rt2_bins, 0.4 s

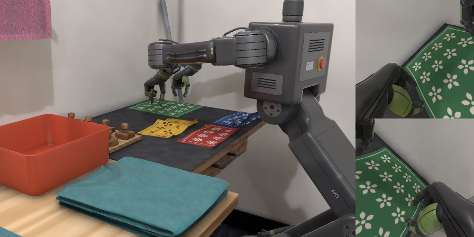R 657 -194 812, -1 1 -100, 94 34 0, 19, tips 15 23 124, 15 70 125, 6 43 75, -10 41 66, -21 39 59. L 626 3 812, 0 0 -100, -100 -3 0, 20, tips 15 -23 124, 15 -71 125, 6 -44 74, -10 -40 66, -21 -39 59. Base. Camera -536 1182 1201, 63 -72 -27, -75 -66 2

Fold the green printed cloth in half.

0 129 128 126 128 128 128 205 128 128 128 128 128 128 128 128 128 128 128 128 128 128 128 129 128 126 128 128 128 203 128 128 128 128 128 128 128 128 128 128 128 128 128 128 128 128 128 128
